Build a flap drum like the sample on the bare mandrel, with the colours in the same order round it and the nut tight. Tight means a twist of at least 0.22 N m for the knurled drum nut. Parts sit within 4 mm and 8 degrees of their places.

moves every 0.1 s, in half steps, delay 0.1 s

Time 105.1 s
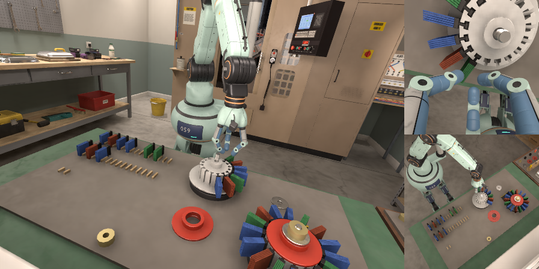C524 R526574400504600498416504554023t500478646i515511645m486511645e506452462

R410504524500398500500i504500501
R410508524499396501500m498500501
R412508526500398503500
R412508526500398503500
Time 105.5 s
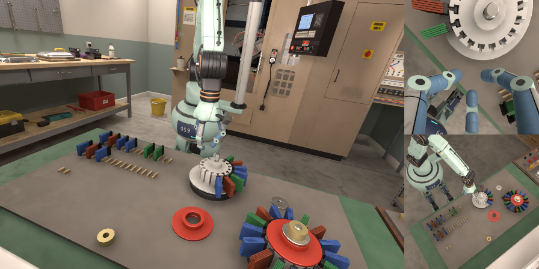C524 R507574406504600500402504483031t500476646i521512646m480512646e498450466

R410508524500394500500
R409510526500394500500
R409510526499394501500
R412508526499396501500
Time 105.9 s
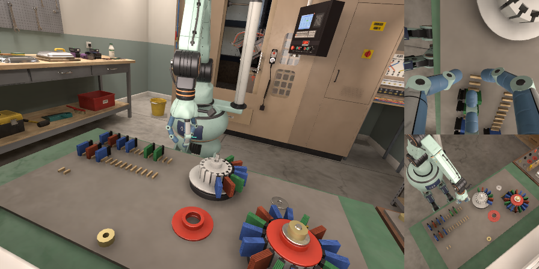C524 R488576411502600502441503419032t500476646i521512646m479512647e491449468

R413508524499398501500
R410508524499396501500
R412508526499398501500
R410510527499394501500
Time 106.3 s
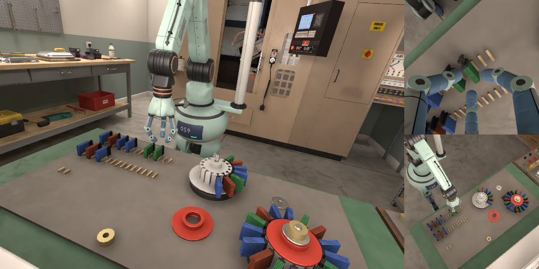C524 R468577417500600501514501401032t500476646i521512646m479512647e484449470

R412510526500396500500
R414508523500402500500
R423508520500412500500
R447506514499438501500
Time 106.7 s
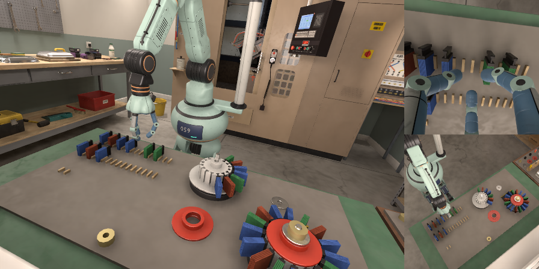C524 R449579422500600500578500438032t500476646i521512646m479512647e477450471

R470504509499462501500
R487500504500484500500
hold
hold
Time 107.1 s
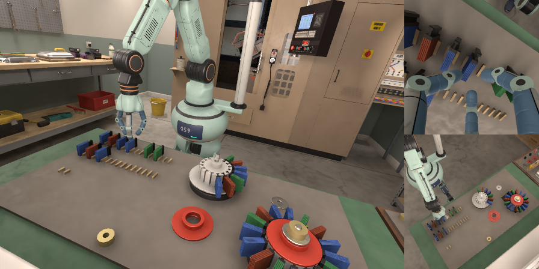C524 R441580425500600500594500466032t500476646i521512646m479512647e473451471

hold
R501518499
R499536499t500505500i496498500m505497500
R499540499
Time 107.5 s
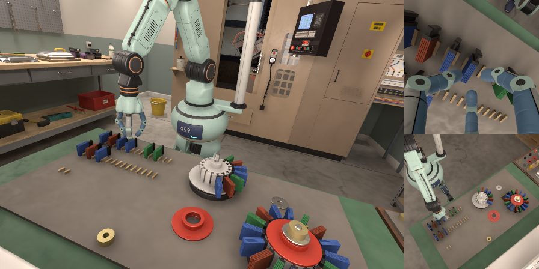C524 R441584424500600500594500466031t500477646i521512646m480512647e471453469

R499534499i496498500m505497500
R500520500t500505500i496498500m505497499
Rt500505500i496498500m505497500
Ri496498500m505497500
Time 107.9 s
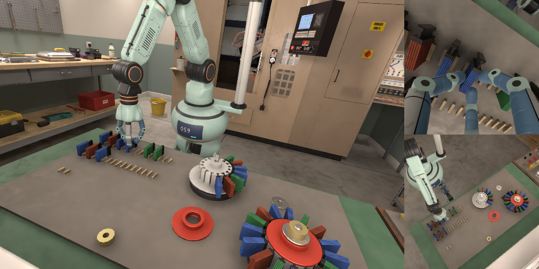C524 R441589424500600500594500466019t500483647i516509647m486508647e470456466

Rt500499500i496497500m500500499
Ri495497500m499500499
hold
R500496500i495496499
